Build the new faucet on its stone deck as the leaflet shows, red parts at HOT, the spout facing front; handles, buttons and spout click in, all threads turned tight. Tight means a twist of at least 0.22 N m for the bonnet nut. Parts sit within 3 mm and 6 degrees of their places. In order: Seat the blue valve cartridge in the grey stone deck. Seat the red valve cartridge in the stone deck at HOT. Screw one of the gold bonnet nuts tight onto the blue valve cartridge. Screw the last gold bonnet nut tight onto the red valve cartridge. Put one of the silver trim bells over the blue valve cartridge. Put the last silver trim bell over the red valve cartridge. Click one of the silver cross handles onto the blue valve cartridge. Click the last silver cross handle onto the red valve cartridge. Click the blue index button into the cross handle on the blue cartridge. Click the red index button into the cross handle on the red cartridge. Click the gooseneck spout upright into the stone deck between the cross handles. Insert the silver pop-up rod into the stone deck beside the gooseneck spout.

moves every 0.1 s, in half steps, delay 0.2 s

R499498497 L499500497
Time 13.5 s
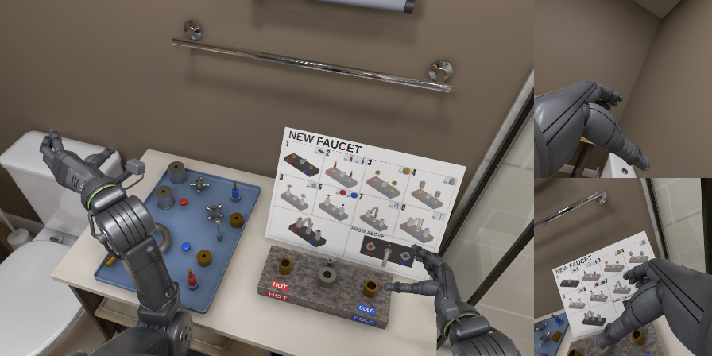C546 R563656344434543562567496574081t513490603i518589604m503590605r489590602l476588586e590680237 L418618385483519597590543507081t513510603i518411604m503411605r489410602l476412586e451694329

hold
Li501500500r500509501l500502501
Lm501500500r500536496l502520506
Li502500500m502500500r502554473l505545497
Lr502545457l506552473
Lr502521461l504533460
Ll502511468
Ll500500487
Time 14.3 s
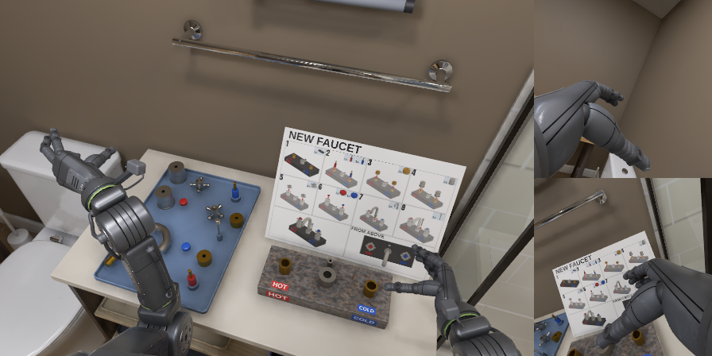C546 R563656344434543562567496574081t513490603i518589604m503590605r489590602l476588586e590680237 L419618384483519597590543507081t513510603i520411604m505411605r491463579l481457583e451694329

Lr500500498l500500496
R498494499 L498492499r500500498
R498480499e499482502 L498478499e501480503
R498460499e499464502 L498460499e501462503
R499446497e499448502 L497446497r500499499e500448500
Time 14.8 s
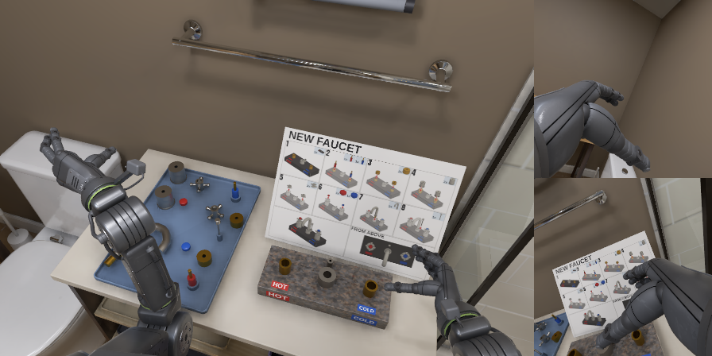C546 R563656344434543562567496574081t513490603i518589604m503590605r489590602l476588586e590680237 L419618384483519597590543507081t513511603i520411604m505411605r491467557l482468551e451694329

R499444497e500446500 L497444497e499446497
R499454497e498452499 L497454497e499454493
R498472499e498468499 L499472497
hold
hold
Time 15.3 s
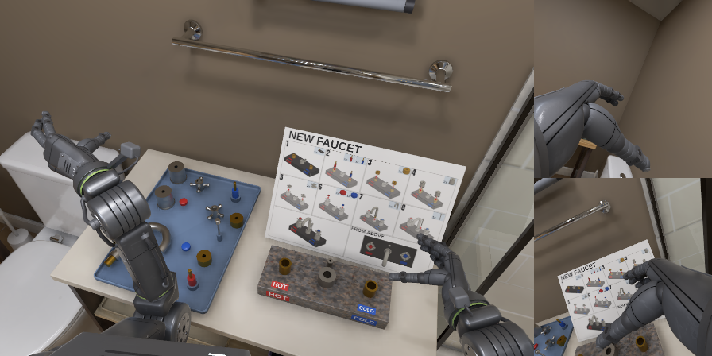C546 R563646344434543562567496574081t513490603i518589604m503590605r489590602l476588586e590671237 L418608384483519597590543507081t513511603i520411604m505411605r491466556l482468551e451685330

hold
R519506482496502500500 L498498499
R541518464491506500500
R567530440485510500500
R581538427478512499500
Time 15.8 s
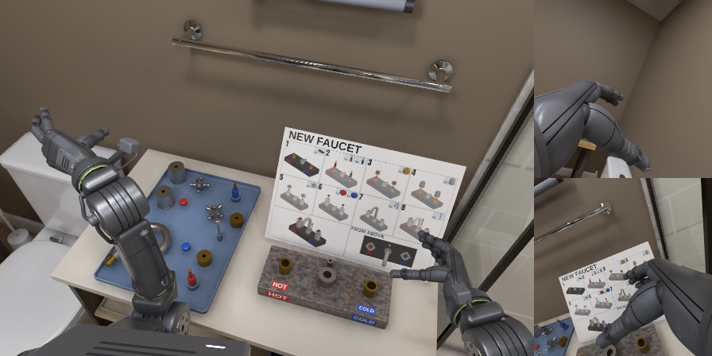C546 R563645344434543562567496574081t513490603i518589604m503590605r489590602l476588586e590669236 L419607385483519597590543507081t513511603i520411604m505411605r491466556l482468551e451683329

R591536416474512499500
R591532410472512498500
R588524404470510498500
R582514401469510495500
R569502406470508493500
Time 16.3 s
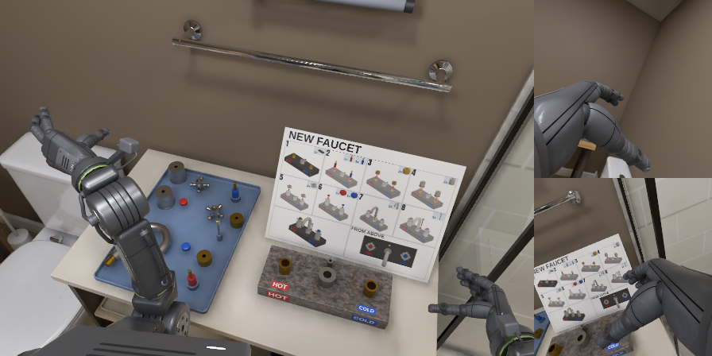C546 R580653329439552560573507568081t513490603i518589604m503590605r489590602l476588586e594661218 L419607384483519597590543507081t513511603i520411604m505411605r491466556l482468551e451683329

R552494418472506494500
R531492446
R513494471
R502496490496500498500
hold
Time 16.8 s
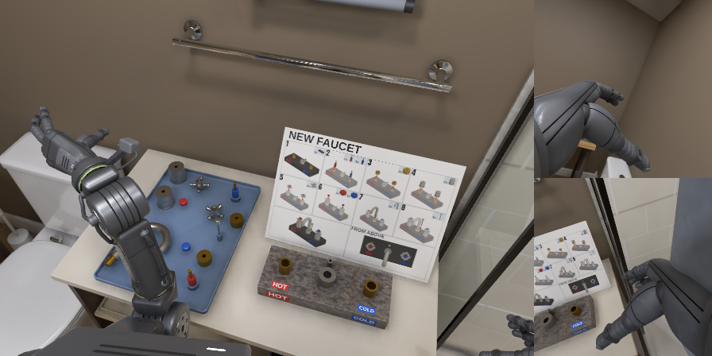C546 R594654311444564552577517562081t513490603i518589604m503590605r489590602l476588586e597643201 L419607384483519597590543507081t513511603i520411604m505411605r491466556l482468551e451683329

hold
hold
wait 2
R495498496
hold
hold
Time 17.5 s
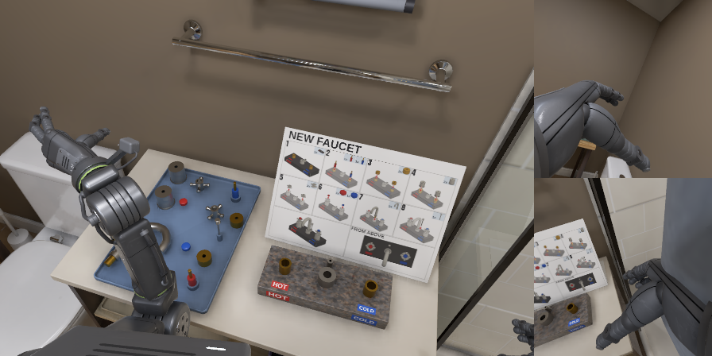C546 R594654310444565551577518561081t513490603i518589604m503590605r489590602l476588586e597642200 L419607384483519597590543507081t513511603i520411604m505411605r491466556l482468551e451683329

hold
R496498498
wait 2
B501504498
B505516492
B511531484
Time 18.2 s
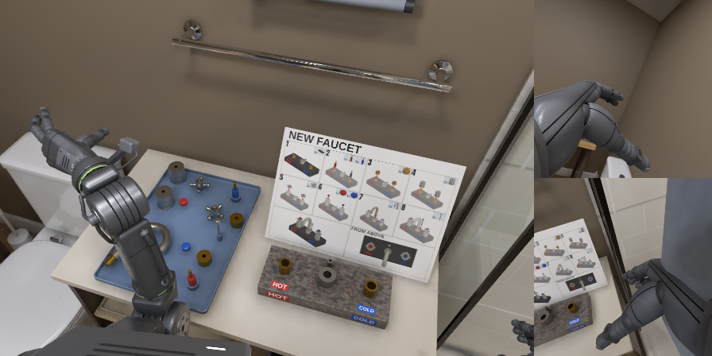C546 R594654310444565551577518561081t513490603i518589604m503590605r489590602l476588586e597642199 L419607385483519597590543507081t513511603i520411604m505411605r491466556l482468551e451683329

B515542478
B515542479
B511533484
B506517492
hold
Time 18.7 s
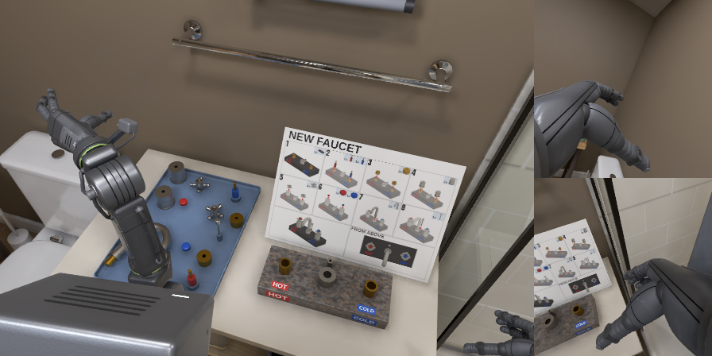C546 R587654316447566554580518557081t513490603i518589604m503590605r489590602l476588586e584642205 L416607400488520597590543502081t513511603i520411604m505411605r491466556l482468551e445683342

hold
hold
hold
hold
hold
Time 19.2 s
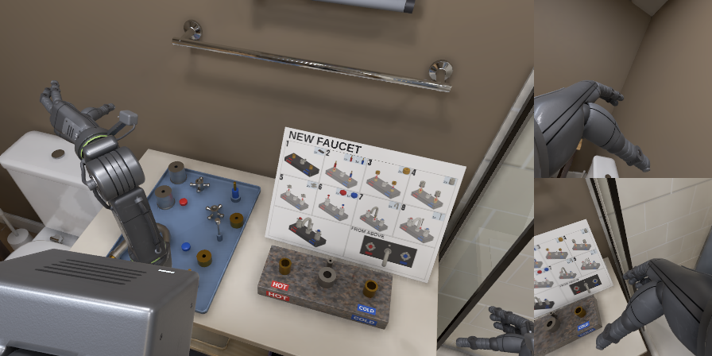C546 R586654316447565555581518556081t513490603i518589604m503590605r489590602l476588586e581641206 L417606402490519598590543501081t513511603i520411604m505411605r491466556l482468551e444683346

hold
hold
hold
hold
hold
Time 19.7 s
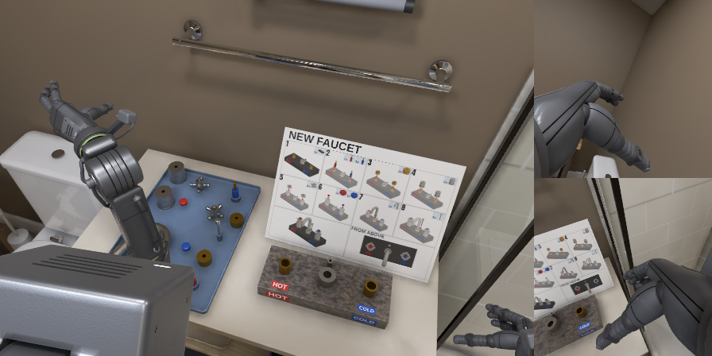C546 R586654317448565555581518556081t513490603i518589604m503590605r489590602l476588586e581642207 L416607403490519598590543501081t513511603i520411604m505411605r491466556l482468551e444683346

hold
L505480502499508508500t500498501i500505501m500502500e513486510
L519460506499516517500t500493501i500510501m500508500e523474521
L536450512497524525500t500489501i500514501m500512500
L549456518498528530500t500488501i500512500m500512500
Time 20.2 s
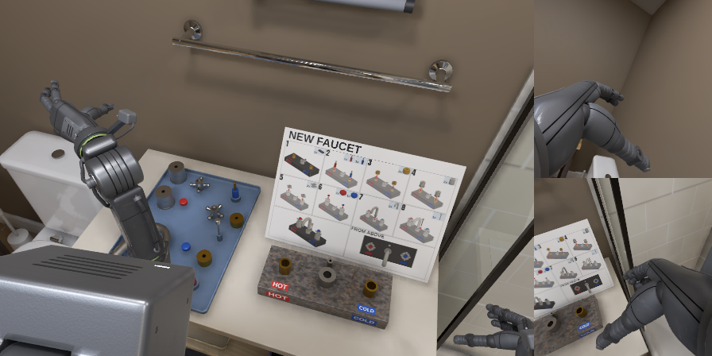C546 R586654317448565555581518556081t513490603i518589604m503590605r489590602l476588586e581642207 L416606404490519598590544500081t513510603i520412605m505411605r491466556l482468551e444683346

L557466524498532534500t500488500i500504500m500512500
L563476526497534536500t500495500i500504500m500505500
L565484527497534536500t500496500i500503500m500505500
L566492528497534536500t500495500i500503500m500502500l500499499
L566500530497534536500t501483499i500507500m500508499r500500498l501499498e446504508
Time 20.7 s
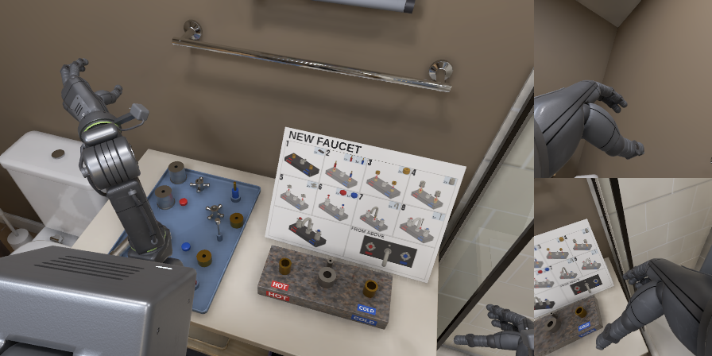C546 R586654317448565555581518556081t513490603i518589604m503590605r489590602l476588586e581642207 L427598408505521598577562483055t513494605i520427606m505427605r491466556l482468551e444678351

L567508531497536536500t500498500i500501500m500501500r500500499l501500500e435504508
L565516532495536535500t500503500i500499500e432506504
L563524531495536535500r500500501l500500501
L559530529495534535500
L559536529497534536500
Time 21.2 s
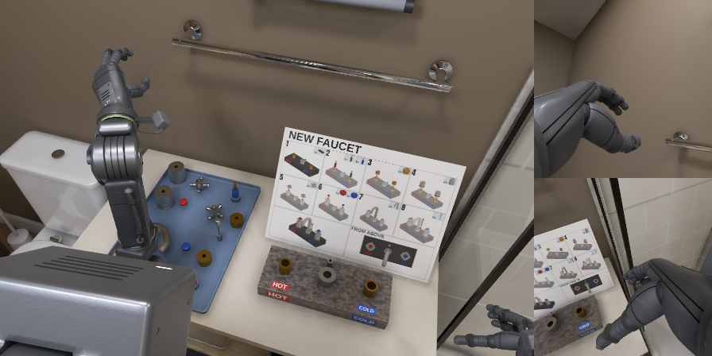C546 R586654317448565555581518556081t513490603i518589604m503590605r489590602l476588586e581642207 L442598414522527594552578466044t513488605i520431606m505431605r492466555l483467550e434679353

L555542529497534536500
L551548528497536536500
L547552528495536535500
L543556526495534535500
L539560524495534535500
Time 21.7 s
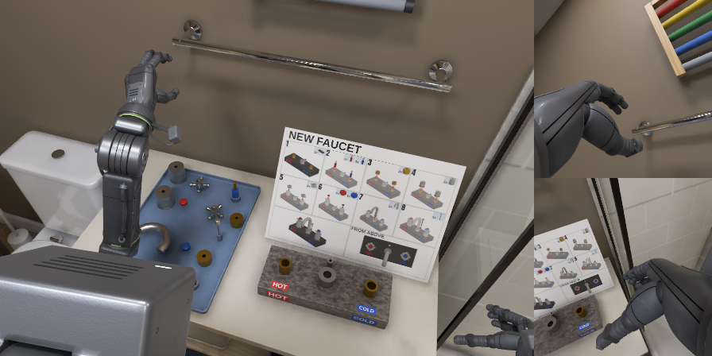C546 R586654317448565555581518556081t513490603i518589604m503590605r489590602l476588586e581642207 L455606419535536586521587455049t513492605i520430606m505430605r492466556l482467550e423680352

L538562524495534535500
L533564524495534535500
L531566523495534535500
L529568522495534535500
L528568519495536535500
